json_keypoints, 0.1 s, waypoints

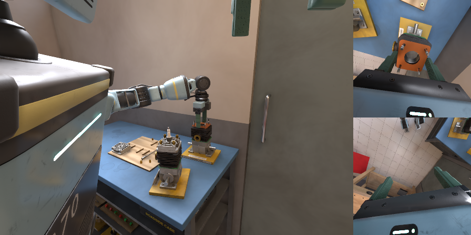R 358 -75 533, 0 0 -100, 0 100 0, 110. L 473 576 189, -1 0 -100, 61 80 0, 73. Base. Camera 236 -255 489, 12 95 -30, 99 -14 -4
{"right": {"points": [357.9, -74.7, 653.4, 357.8, -139.6, 533.4, 357.8, -9.6, 533.5]}, "left": {"points": [473.4, 576.2, 309.1, 501.1, 613.7, 189.1, 444.4, 539.3, 189.2]}, "base": [0.0, 0.0, 0.000]}

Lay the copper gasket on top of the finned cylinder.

{"right": {"points": [357.6, -74.9, 653.4, 357.8, -139.7, 533.4, 357.8, -9.7, 533.5]}, "left": {"points": [473.3, 576.2, 303.1, 499.4, 612.7, 183.1, 446.1, 540.3, 183.2]}, "base": [-0.1, 0.0, 0.000]}
